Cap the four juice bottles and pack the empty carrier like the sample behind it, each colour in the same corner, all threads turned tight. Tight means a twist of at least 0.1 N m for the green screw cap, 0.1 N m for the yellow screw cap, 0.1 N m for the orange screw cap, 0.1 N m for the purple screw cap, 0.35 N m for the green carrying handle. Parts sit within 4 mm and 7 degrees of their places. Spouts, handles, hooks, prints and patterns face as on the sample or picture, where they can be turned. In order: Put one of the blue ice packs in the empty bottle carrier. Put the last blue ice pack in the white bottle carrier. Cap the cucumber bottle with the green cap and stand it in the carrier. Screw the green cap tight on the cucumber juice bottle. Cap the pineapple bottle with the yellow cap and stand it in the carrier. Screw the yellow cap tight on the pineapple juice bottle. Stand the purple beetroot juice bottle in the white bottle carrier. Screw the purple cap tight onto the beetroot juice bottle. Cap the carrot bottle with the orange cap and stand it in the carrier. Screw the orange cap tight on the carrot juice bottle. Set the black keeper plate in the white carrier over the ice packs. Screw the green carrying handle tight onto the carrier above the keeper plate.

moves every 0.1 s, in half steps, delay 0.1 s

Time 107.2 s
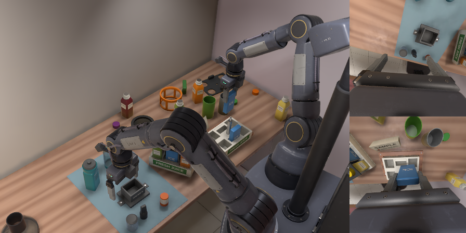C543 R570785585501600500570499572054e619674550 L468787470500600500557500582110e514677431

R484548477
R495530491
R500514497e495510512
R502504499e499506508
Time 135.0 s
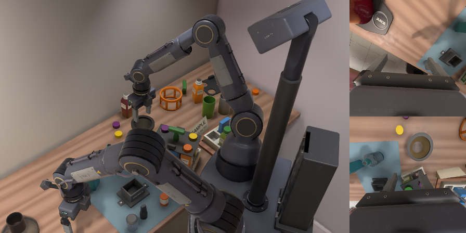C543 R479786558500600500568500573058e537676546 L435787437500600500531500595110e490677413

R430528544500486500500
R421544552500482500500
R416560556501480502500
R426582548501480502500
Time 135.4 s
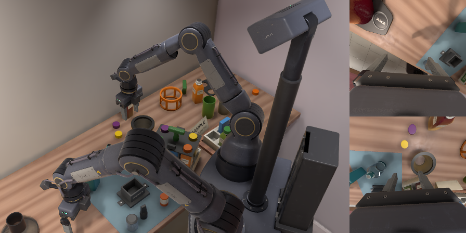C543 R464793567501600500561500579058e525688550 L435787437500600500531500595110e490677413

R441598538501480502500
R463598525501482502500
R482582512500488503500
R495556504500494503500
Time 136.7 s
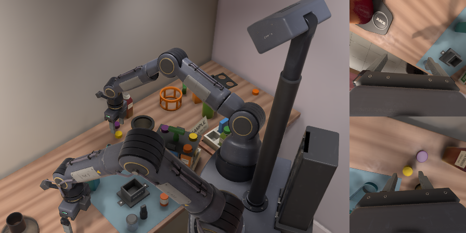C543 R450822577500600500546500589058e510716556 L435787437500600500531500595110e490677413

R506534498
R504536499
R503532500
R502526499
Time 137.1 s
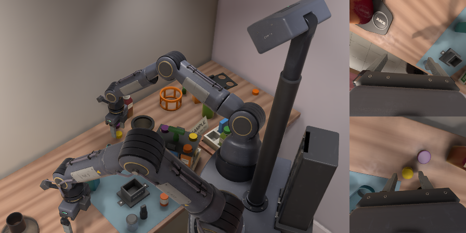C543 R450829576500600500546500589058e508720557 L435787437500600500531500595110e490677413

R502516499
R502510499
hold
hold
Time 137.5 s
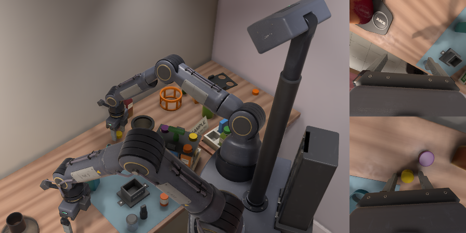C543 R451834576500600500546500589058e507724557 L435787437500600500531500595110e490677413

R502498499
hold
R502498499500500500472
hold
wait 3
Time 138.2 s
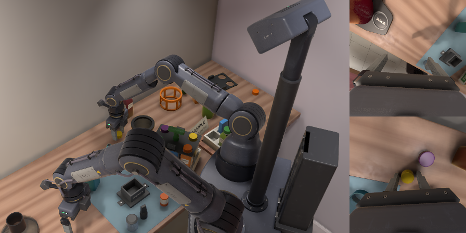C543 R451834576500600500546500589040e507724557 L435787437500600500531500595110e490677413

hold
R502496499
R502486499500500500495
R502472499
R503446500
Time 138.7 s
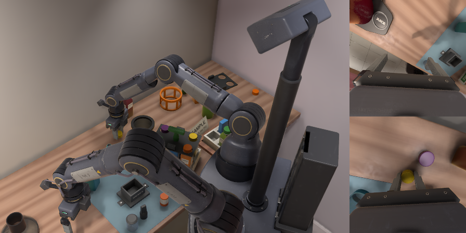C543 R450833576500600500546500589033e507723557 L435787437500600500531500595110e490677413

R504422499500494500500
R505408496499460498500
R505398493499422498500
R511400488500404500500
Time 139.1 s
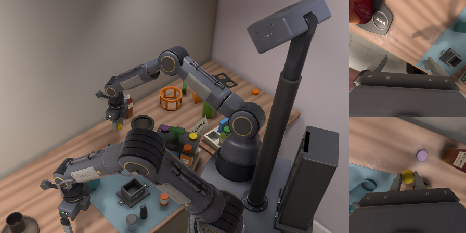C543 R451818576500600500535500594033e511712557 L435787437500600500531500595110e490677413

R517410483500404500500
R525426474500416500500
R532440469500430500500
R528458472500458500500
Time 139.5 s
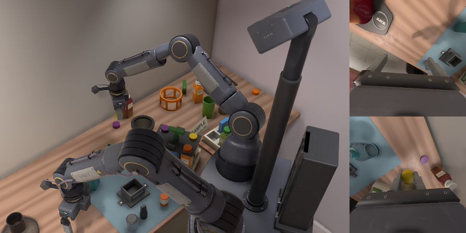C543 R454799573500600500467500594033e520699558 L435787437500600500531500595110e490677413

R522478479499486498500
R513492487
R503498495500500500500
hold
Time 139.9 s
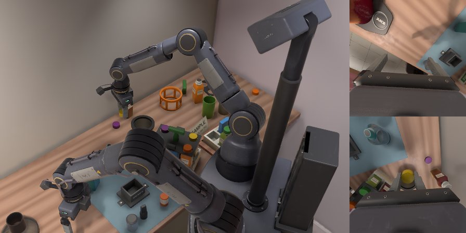C543 R459793568500600500449500586033e525693557 L435787437500600500531500595110e490677413

hold
R503498500
B500500496
B500501489
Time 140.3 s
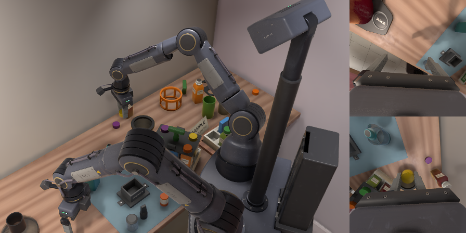C543 R459793568500600500449500586033e525693557 L435787437500600500532500595110e490677413

B501501482
R502498499 B501502474
B501502467
B501503459
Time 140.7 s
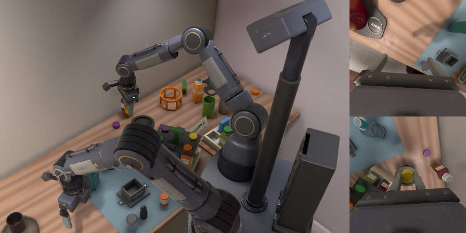C543 R466793575500600500455500589033e530693559 L434787446500600500538500593110e487677417

B501503453
B502504447
B502504441
B502504435
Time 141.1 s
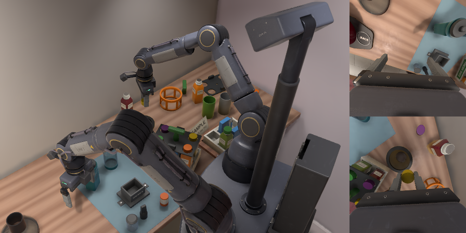C543 R483793589500600500469500595033e544693563 L432787466500600500551500586110e481677428

B502504431
B503505428
B503505424
B503505422
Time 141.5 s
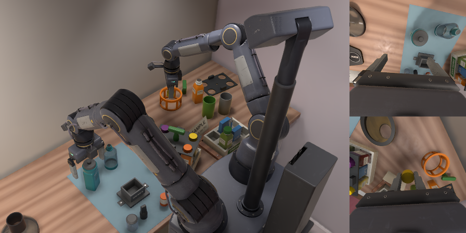C543 R512793603500600500491500600033e565693566 L436787494500600500569500573110e476677447

B503505420
B503505418
B502505417
B502505418
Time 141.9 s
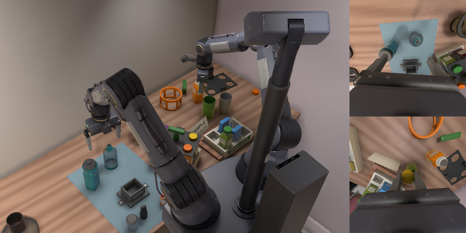C543 R548793612500600500515500599033e590693563 L447787525500600500584500554110e474677469

B503506419
B503506421
B503505423
B502504428
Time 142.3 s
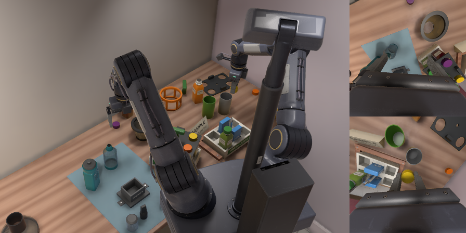C543 R585793612500600500539500592033e614693553 L465787553500600500595500531110e478677492

B502504431
B502504436
B502504441
B502504446
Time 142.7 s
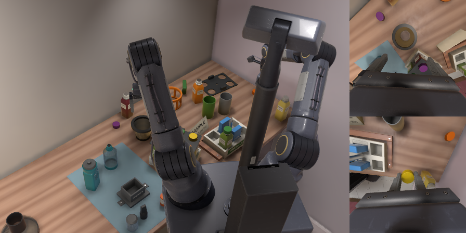C543 R615793605500600500557500582033e631693541 L486787571500600500599500511110e486677510

B502503454
B501503460
B501502466
B501502473
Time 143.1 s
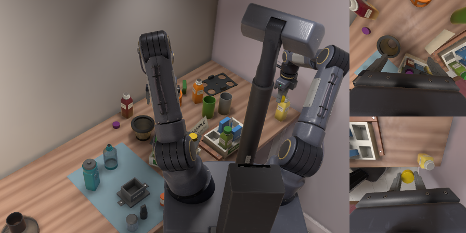C543 R634793597500600500568500573033e642693531 L501787581500600500600500497110e493677521

B501501481
B500501489
hold
hold
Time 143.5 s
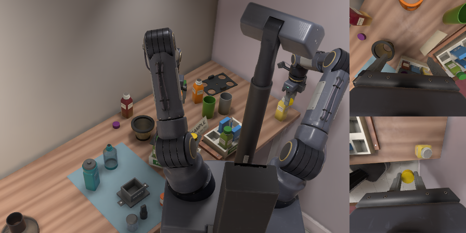C543 R640793593500600500571500570033e646693526 L507787584500600500600500492110e497677525

hold
hold
R499498506500488500500
R500498516500472500500
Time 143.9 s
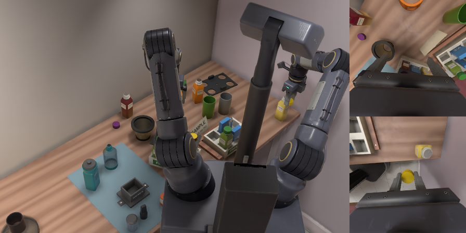C543 R640793593500600500571500571033e646693526 L507787584500600500600500492110e497677525

R502498527500450500500
R502500534500432500500
R502498540502416499500
R501498543502408499500
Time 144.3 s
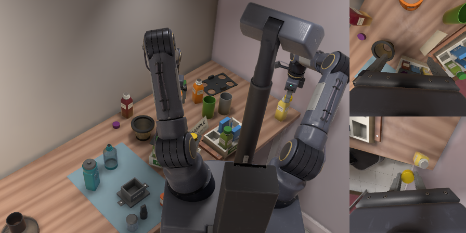C543 R640793600500600499535501594033e647698529 L507787584500600500600500492110e497677525

R502498540500414500500
R502500537500432500500
R501498530501460502500
R499498521501484502500
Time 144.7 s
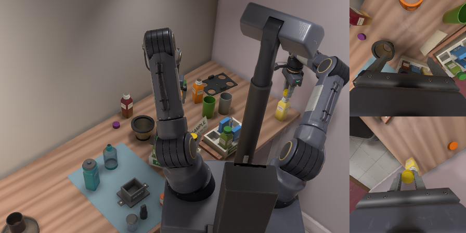C543 R641793609500600499479501598033e647707534 L507787584500600500600500492110e497677525

R500498513502496499500
R501498507
R500498503
hold
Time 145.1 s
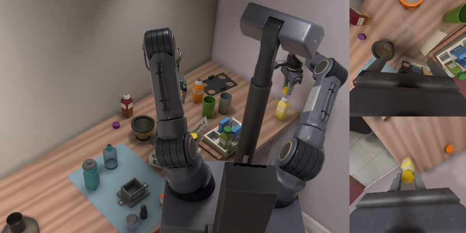C543 R641793612500600500476500597033e646711537 L507787584500600500600500492110e497677525

hold
hold
R506510501
R511522501
R510530500
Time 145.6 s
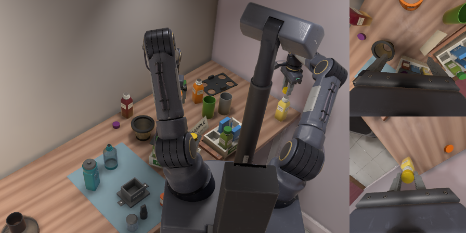C543 R641793612500600500476500597033e646711537 L507787584500600500600500492110e497677525

R504528499
R502526499
R499522498
R499518498
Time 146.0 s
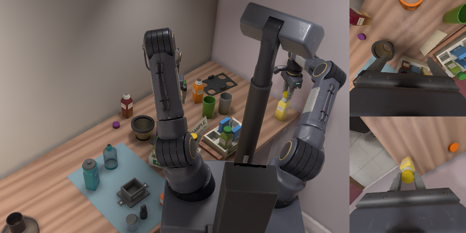C543 R643800613500600500476500597033e646715538 L507787584500600500600500492110e497677525

R500516497500502500500
R500510497500516500500
R500504497500536500500
R497504497500558500500
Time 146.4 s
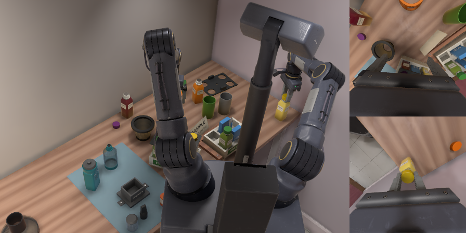C543 R643803613500600500480500598033e646717539 L507787584500600500600500492110e497677525

R497504497500576500500
R497504497500592500500
R497504497500604500500
R497504497500608500500
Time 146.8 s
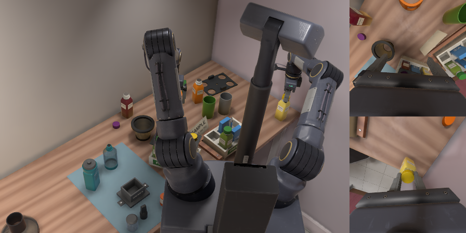C543 R643803613500600500535500594033e644715540 L507787584500600500600500492110e497677525

R497504497498608501500
R497504497498612501500
R497504497500608500500
R497504497500610500500
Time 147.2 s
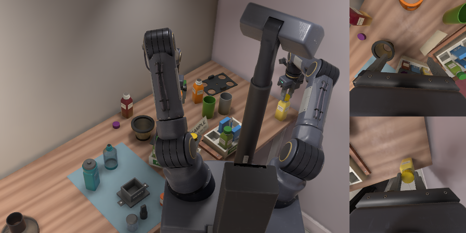C543 R643803613500600500592500538033e640714541 L507787584500600500600500492110e497677525

R497504497500610500500e488502505
R497504497500608500500
R497504497501608502500
R497504497501610502500
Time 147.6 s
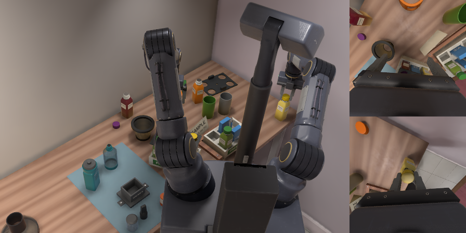C543 R643804613501600500591499458033e637713541 L507787584500600500600500492110e497677525

R496504498500610500500
R496504498500610500500
R496504498501612502500
R497504497501612502500
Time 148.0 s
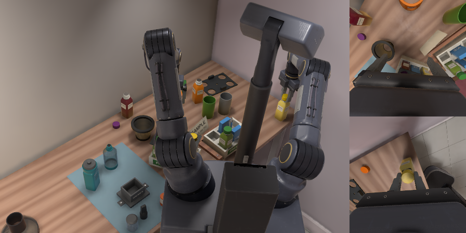C543 R643804613501600500532500405033e633712542 L507787584500600500600500492110e497677525

R499504498501612502500
R499504498501612502500
R497504500500608500500
R499504498500598500500
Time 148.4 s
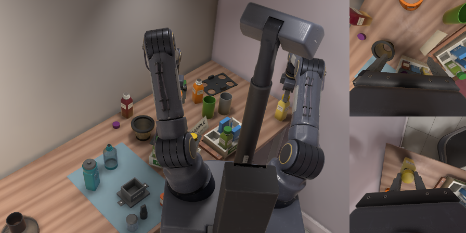C543 R643804613500600500451500413033e629712543 L507787584500600500600500492110e497677525

R499504498501584502500
R499504498501560502500
R499502498500540500500
R499502498500520500500
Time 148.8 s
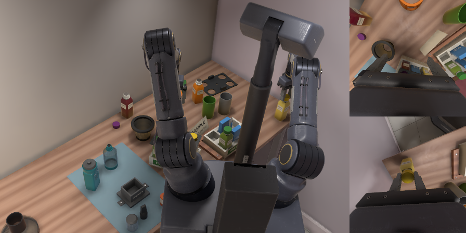C543 R643804613500600500410500456033e626712544 L507787584500600500600500492110e497677525

hold
hold
R500486497
R500466497
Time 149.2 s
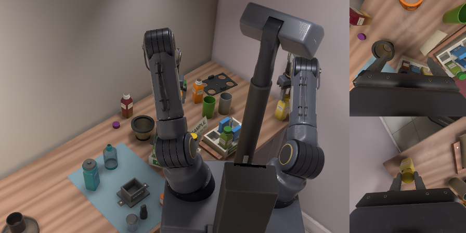C543 R643804613500600500406500465033e625712544 L507787584500600500600500492110e497677525

R499434498502492499500
R496414495500478500500
R493412495500444500500
R491418495500410500500
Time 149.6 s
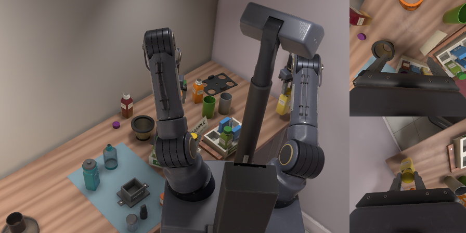C543 R643792613500600500409500458033e625706541 L507787584500600500600500492110e497677525

R485428491500396500500
R477436488500394500500
R469446484500394500500
R465452482500394500500
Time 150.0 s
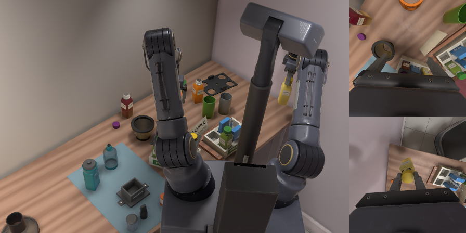C543 R639776612500600500462500408033e626697536 L507787584500600500600500492110e497677525

R459458479500392500500
R453466477498394501500
R446472475500394500500
R443478474500396500500e505480481
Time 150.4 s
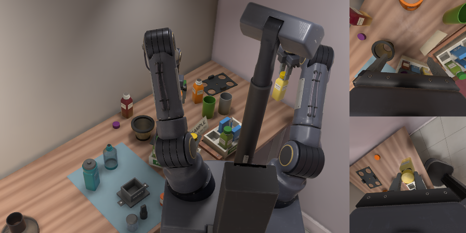C543 R630767608500600500541500409033e627690531 L507787584500600500600500492110e497677525

R442482473500406500500
R448488475500424500500
R457492479500454500500
R468494483498482501500
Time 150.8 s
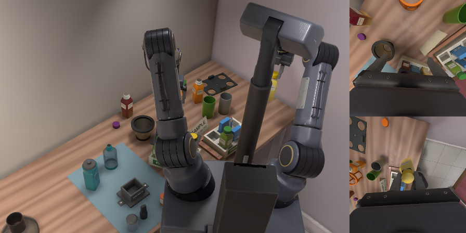C543 R618764603500600501590500456033e627685526 L507787584500600500600500492110e497677525

R484496490498496501500
hold
hold
hold
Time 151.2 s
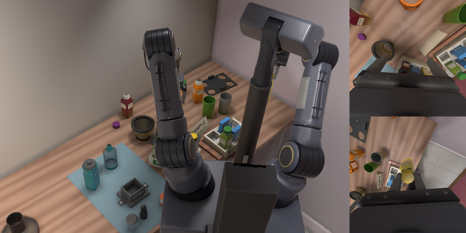C543 R614763601500600500593500464033e626684525 L507787584500600500600500492110e497677525

B500500501
B500500505
B501501510
R499498498502500499500 B501501512
R499498498 B501501510
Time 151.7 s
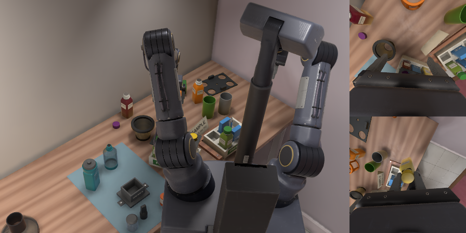C543 R612763601499600500594500466033e625684527 L505787583500600500600500494110e496677524

B501500506
hold
hold
hold
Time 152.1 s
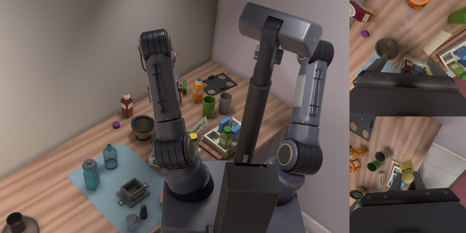C543 R608763603500600500595500467033e623684528 L502787583500600500600500496110e494677523

hold
R492498494500486500500
R484500490500468500500
R475502485500446500500
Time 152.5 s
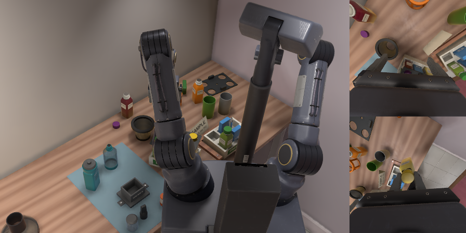C543 R608763603500600500596500471033e623684528 L502787583500600500600500496110e494677523

R466502481500424500500
R459502479500406500500
R458504477500394500500
R462504479500392500500
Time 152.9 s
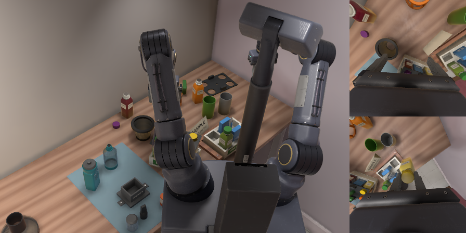C543 R601764599500600500597500526033e624683527 L502787583500600500600500496110e494677523

R462504479500390500500
R462508479500390500500
R462508479500392500500
R461512478500390500500
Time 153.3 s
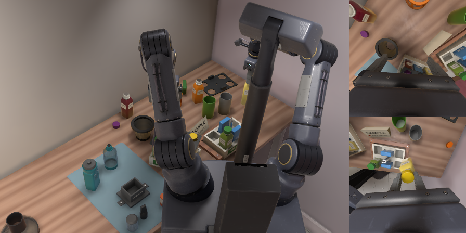C543 R592766595500600500546500589033e626684528 L502787583500600500600500496110e494677524

R459516479500392500500
R464518481500406500500
R472520484500426500500
R480520488501456502500
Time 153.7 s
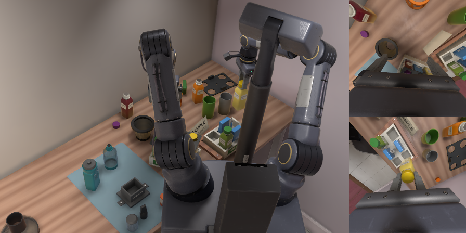C543 R583769591500600500470500595033e626686530 L502787583500600500600500496110e494677524

R488520492501482502500
R496512495
R500506497
hold
